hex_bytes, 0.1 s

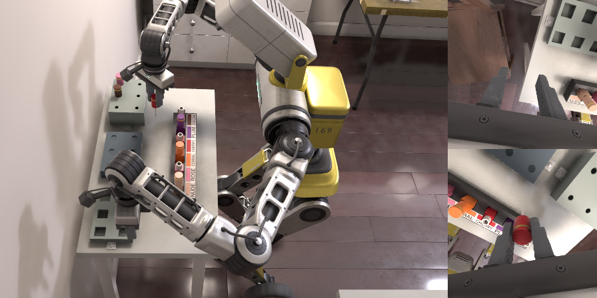R -126 971 993, -1 100 0, -75 -1 66, 23. L -136 947 557, 0 100 0, -3 0 100, 40. Base. Camera 1153, 6 76 64, 100 -8 0

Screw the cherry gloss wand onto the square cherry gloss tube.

80B6F88127F9800660D52800800800800800800A2C800800800
